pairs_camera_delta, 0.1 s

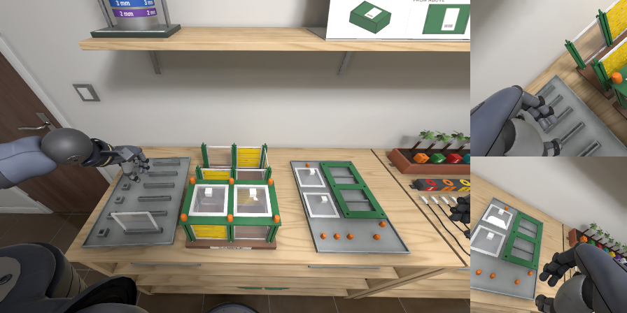R 468 138 350, 0 71 70, 31 -67 68, 18, tips 15 30 125, 24 63 125, 6 64 125, -10 40 66, -21 39 60. L -299 57 547, 0 74 67, -12 67 -74, 20, tips 15 -29 125, 24 -64 125, 6 -65 125, -10 -40 66, -21 -39 59. Base. Head 18 44. Camera 693, 0 -72 -70

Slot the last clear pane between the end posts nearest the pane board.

R: position x=+0 y=+0 z=+0 grip=+1 middle middle_x=+0 middle_y=+0 middle_z=+0 ring ring_x=+0 ring_y=+0 ring_z=+0 little little_x=+0 little_y=+0 little_z=+0 | L: position x=-27 y=+39 z=+12 rotation rx=-0.7 ry=-3.4 rz=-2.9 grip=-1 thumb thumb_x=+0 thumb_y=+0 thumb_z=+0 index index_x=+0 index_y=+1 index_z=+0 middle middle_x=+0 middle_y=+0 middle_z=+0 ring ring_x=+0 ring_y=+0 ring_z=+0 little little_x=+1 little_y=+0 little_z=+0 | base forward=+0 left=+0 turn_left=+0.0 | head pan=-0.1 tilt=+0.0
